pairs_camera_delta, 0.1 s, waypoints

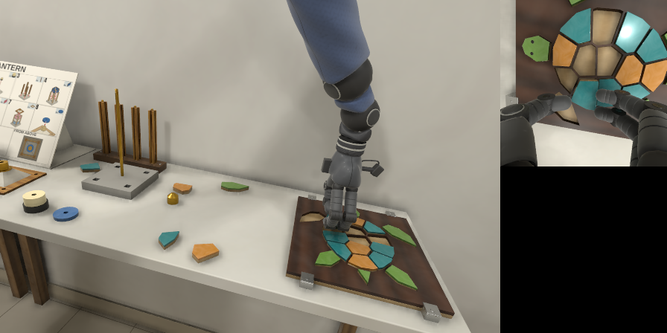R 197 128 701, -12 91 40, -7 39 -92, 36, tips 0 -31 159, 15 28 160, -15 29 160. Base. Camera 409, 11 -91 -39

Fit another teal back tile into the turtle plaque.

position x=-1 y=+3 z=+2 rotation rx=-0.2 ry=-0.4 rz=-0.6 grip=-15 thumb thumb_x=+0 thumb_y=+4 thumb_z=-1 index index_x=+0 index_y=-3 index_z=-1 middle middle_x=+0 middle_y=-2 middle_z=-1 | base forward=+0 left=+0 turn_left=+0.0
